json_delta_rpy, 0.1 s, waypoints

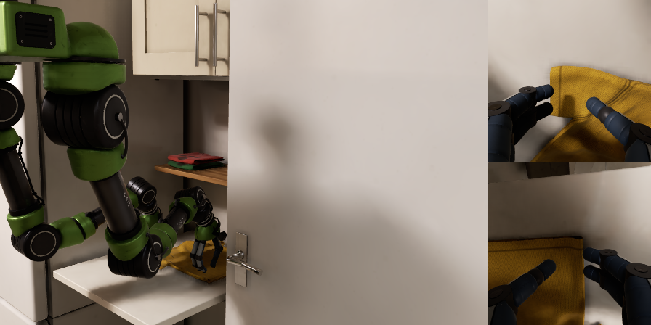R 616 13 912, 0 0 -100, -100 -1 0, 31, tips 0 -25 145, 12 23 146, -12 23 146. L 564 235 913, 0 -1 -100, 86 51 0, 38, tips 0 28 145, 12 -27 147, -12 -27 146. Camera -379 -1027 1492, 73 66 -17, 67 -74 2

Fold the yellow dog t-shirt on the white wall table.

{"right": {"position": {"x": -1.4, "y": -1.1, "z": -25.4}, "thumb": {"thumb_x": 0.0, "thumb_y": -0.4, "thumb_z": -0.3}, "index": {"index_x": 0.0, "index_y": 0.1, "index_z": 0.9}, "middle": {"middle_x": 0.0, "middle_y": -0.4, "middle_z": 0.1}}, "left": {"position": {"x": -0.9, "y": -0.7, "z": -26.0}, "rotation": {"roll": 0.1, "pitch": -0.4, "yaw": -0.1}, "grip": 0.31, "thumb": {"thumb_x": 0.0, "thumb_y": 0.1, "thumb_z": 0.2}, "index": {"index_x": 0.0, "index_y": -0.7, "index_z": -0.1}, "middle": {"middle_x": 0.0, "middle_y": 0.2, "middle_z": 0.0}}}
